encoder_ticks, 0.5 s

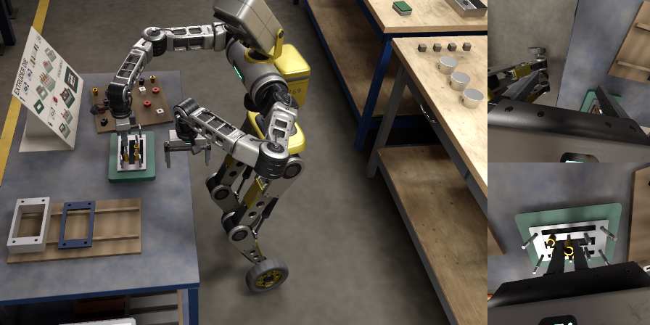R joints 92 9 -96 66 -86 86 -118, 519 -15 91, 1 0 -100, -8 -100 0, 16. L joints 113 63 -101 122 104 -93 136, 360 242 181, 0 0 -100, 98 -21 0, 110. Torso joints 406. Base. Camera 646 1340 1320, -28 -65 -71, -94 34 6
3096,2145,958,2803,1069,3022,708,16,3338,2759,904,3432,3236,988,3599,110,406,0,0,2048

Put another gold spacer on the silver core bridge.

3052,2140,939,2788,1046,2981,702,0,3338,2759,904,3432,3236,988,3600,110,407,0,0,2048
